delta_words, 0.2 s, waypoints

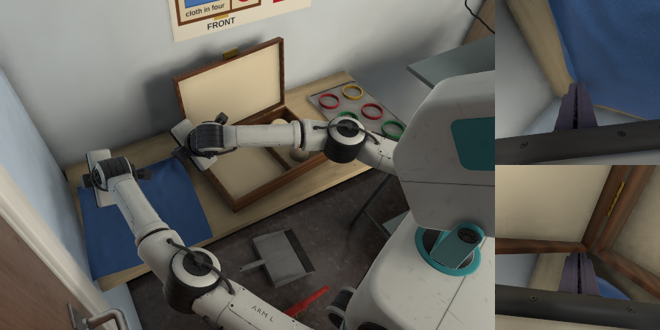R -184 808 706, -43 76 48, 59 64 -48, 2. L -395 809 595, -50 75 43, 23 60 -76, 3. Base. Camera 1652, 2 77 64, 100 -2 0

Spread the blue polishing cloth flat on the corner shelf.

R left 3 up 3 away 1 tipnear 1 cw 5 tipleft 4 open 1 L left 3 down 1 near 1 ccw 1 open 2 B500500500
